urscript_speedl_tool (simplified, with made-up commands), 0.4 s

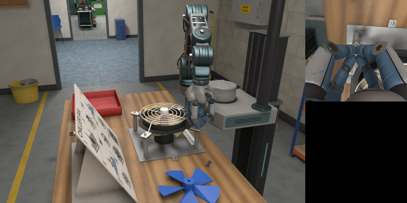R 172 472 930, 0 100 0, -89 0 45, 6, tips 0 -13 158, 13 0 158, 0 13 158, -12 0 158. Base. Camera 597, 0 38 92, 100 1 0

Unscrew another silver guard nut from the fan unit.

speedl(in_tool([0.000, 0.001, 0.002, 0.01, 0.00, 1.98]), a=5)
rq_move(248)
set_thumb([0.000, 0.000, 0.000])
set_index([0.000, 0.000, 0.000])
set_middle([0.000, 0.000, 0.000])
set_ring([0.000, 0.000, 0.000])
set_base([0.000, 0.000, 0.000])
